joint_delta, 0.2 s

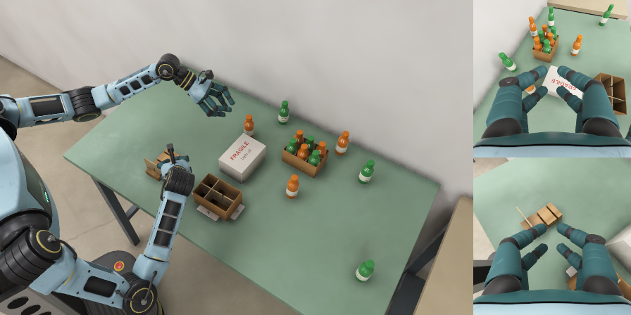R joints 25 25 -29 109 -115 77 -123, 478 -19 121, 18 73 -66, 97 -26 -2, 14, tips 19 -15 131, 19 15 131, -19 15 131, -19 -15 131. L joints 59 8 -30 64 -125 64 -115, 703 14 229, 53 -63 -57, -76 -64 0, 14, tips 19 15 131, 19 -15 131, -19 -15 131, -19 15 131. Torso joints 743. Base. Camera 283 -731 1141, 30 50 -81, 84 -54 -2

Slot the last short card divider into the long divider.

R540464462454550530421501i500501500m500500500r500500500 L500500500500501500499499t500500500i500500500m500500500r500500500 B500500500
